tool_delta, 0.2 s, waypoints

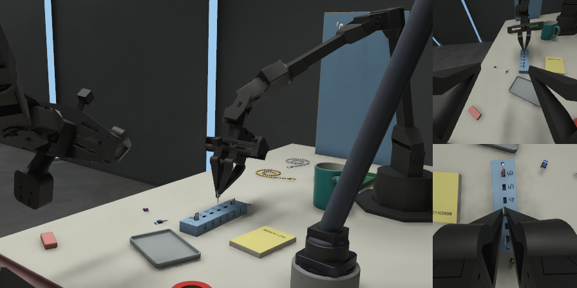R 15 300 938, -25 90 -37, -79 3 62, 3. L -167 158 731, 36 34 87, 86 23 -45, 66. Camera 367, 0 21 98, 100 -2 0

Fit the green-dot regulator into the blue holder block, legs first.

R512498513502497499497 L500500500500500500500
